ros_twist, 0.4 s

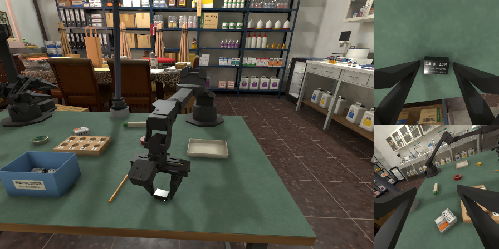R 281 -163 201, -21 96 -17, 94 15 -31, 66. L 632 287 13, 8 -1 -100, 31 95 2, 54. Camera 1029 337 389, -92 4 -40, 4 100 1

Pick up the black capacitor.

right_twist: {linear: {x: 0.000, y: 0.000, z: 0.000}, angular: {x: 0.00, y: 0.00, z: 0.00}}
right_gripper: {position: 0.066}
left_twist: {linear: {x: 0.005, y: -0.002, z: 0.001}, angular: {x: 0.00, y: -0.01, z: 0.00}}
left_gripper: {position: 0.050}
